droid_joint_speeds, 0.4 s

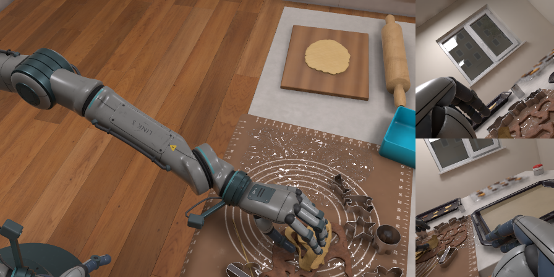R joints 161 93 20 140 15 58 -61, 538 -213 82, 61 61 -50, 72 -69 4, 93, tips 15 -10 122, 21 103 119, 4 105 123, -13 105 119, -28 101 98. L joints 110 -21 3 40 -18 14 14, 823 -102 58, 63 -27 -73, -67 29 -68, 45, tips 15 -18 122, 21 -78 123, 4 -77 123, -12 -78 120, -27 -79 107. Torso joints 526. Camera 712 -517 732, -8 70 -71, 99 11 -1

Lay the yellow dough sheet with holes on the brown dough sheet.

[0.00, -0.01, -0.01, 0.00, -0.02, -0.01, 0.02, 0.00, 0.000, 0.000, 0.000, 0.000, 0.000, 0.000, 0.000, 0.000, 0.000, 0.000, 0.000, 0.000, 0.000, 0.000, 0.000, 0.68, 0.39, 0.55, 0.82, -0.06, -0.14, -0.39, 0.52, 0.000, 0.000, 0.000, 0.000, 0.000, 0.000, 0.000, 0.000, 0.000, 0.000, 0.000, 0.000, 0.000, 0.000, 0.000, 0.004]
